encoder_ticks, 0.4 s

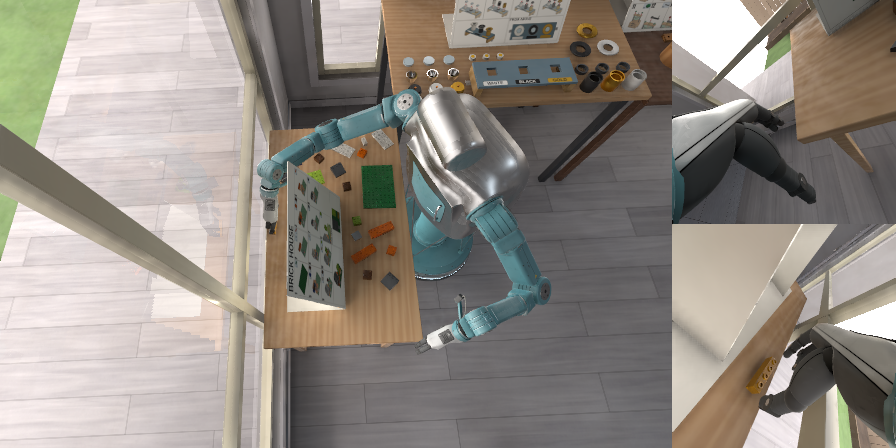R joints 75 25 -39 65 65 -72 -47, 705 -198 48, 18 -10 -98, 46 89 0, 47, tips 15 4 123, 15 89 124, 6 44 74. L joints -11 41 41 132 54 -82 5, 400 439 31, 0 0 -100, -100 0 0, 96, tips 15 12 123, 21 -106 124, 4 -106 125. Torso joints 152. Base. Camera 707 396 1332, -15 -34 -93, -89 46 -2
2901,2338,1609,2793,2786,1229,1517,47,15,4,123,15,89,124,6,44,74,1928,2518,2510,3553,2667,1116,2102,96,15,12,123,21,-106,124,4,-106,125,152,0,0,2048

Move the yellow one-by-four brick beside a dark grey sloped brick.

2899,2336,1608,2792,2781,1234,1523,47,16,5,123,15,89,124,6,44,73,1928,2517,2510,3553,2667,1116,2102,96,15,12,123,21,-106,124,4,-106,125,152,0,0,2048
